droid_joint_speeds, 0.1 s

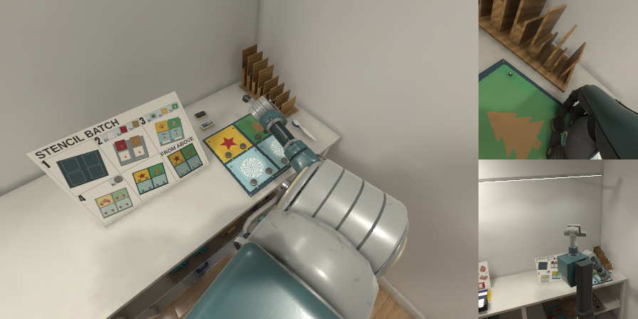R joints 0 37 18 81 -1 -86 80, 376 -606 4, 0 -1 -100, -16 -99 1, 13, tips 16 27 107, 17 64 108, 6 45 63, -10 43 56, -22 41 51. Torso joints 765. Base. Head -49 57. Camera 98 -59 673, 36 -41 -84, -76 -66 0

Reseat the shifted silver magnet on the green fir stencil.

[0.00, 0.00, 0.00, 0.00, 0.00, 0.00, 0.00, 0.85, -0.004, -0.012, 0.003, -0.001, 0.017, 0.003, 0.000, 0.000, 0.000, 0.000, 0.000, 0.000, 0.000, 0.000, 0.000, 0.000, 0.000, 0.000, 0.00, 0.00, 0.00]
